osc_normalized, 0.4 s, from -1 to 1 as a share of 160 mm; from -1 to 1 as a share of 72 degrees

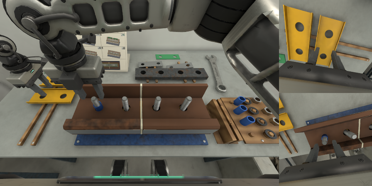R 308 146 179, 0 0 -100, 0 -100 0, 45. L 420 424 69, 0 1 -100, -100 0 0, 40. Base. Head 0 53. Camera 114 0 442, 61 0 -80, 0 -100 0

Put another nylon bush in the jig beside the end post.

[-0.014, -0.501, 0.136, 0.000, 0.000, 0.000, 0.16, 0.000, 0.000, 0.000, 0.000, 0.000, 0.000, 0.27, 0.000, 0.000, 0.000, 0.000, 0.000]
